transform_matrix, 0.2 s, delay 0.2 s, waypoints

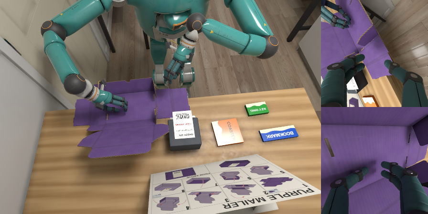R 539 -249 28, 0 46 -89, -2 89 46, 28, tips 0 -22 145, 12 23 147, -12 22 146. L 433 -13 92, 44 -41 -80, -65 46 -60, 45, tips 0 31 146, 12 -30 147, -12 -30 147. Base. Camera 921 -18 789, -45 -6 -89, 1 100 -8
right matrix: -1.000 -0.018 -0.001 0.539 -0.017 0.887 0.462 -0.249 -0.007 0.462 -0.887 0.028; gripper: 0.028; thumb: 0.000 -0.022 0.145; index: 0.012 0.023 0.147; middle: -0.012 0.022 0.146
left matrix: -0.613 -0.655 0.442 0.433 -0.787 0.460 -0.410 -0.013 0.065 -0.599 -0.798 0.092; gripper: 0.045; thumb: 0.000 0.031 0.146; index: 0.012 -0.030 0.147; middle: -0.012 -0.030 0.147
base: 0.000 0.000 0.000

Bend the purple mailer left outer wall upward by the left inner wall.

right matrix: -1.000 -0.015 -0.010 0.539 -0.018 0.886 0.464 -0.250 0.002 0.464 -0.886 0.018; gripper: 0.045; thumb: 0.000 -0.038 0.148; middle: -0.012 0.023 0.146
left matrix: -0.587 -0.667 0.458 0.431 -0.807 0.436 -0.399 0.003 0.066 -0.604 -0.794 0.049; thumb: 0.000 0.032 0.146
base: 0.000 0.000 0.001
